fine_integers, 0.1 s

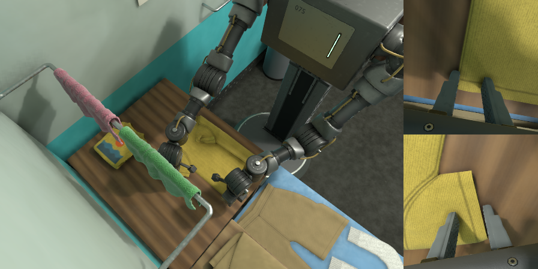R 654 -149 774, -4 -2 -100, 84 54 -4, 33. L 576 101 775, 0 0 -100, -100 -1 0, 30. Base. Camera 854 218 1882, -32 -33 -89, -68 73 -2
65394,-14874,77447,-14928,-27405,582,3335,57553,10094,77473,-22322,22103,22,3019,0,0,0

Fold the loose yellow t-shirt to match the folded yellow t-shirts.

65305,-14875,77128,-14929,-27427,581,3331,57567,10093,77156,-22322,22101,17,3013,0,0,0
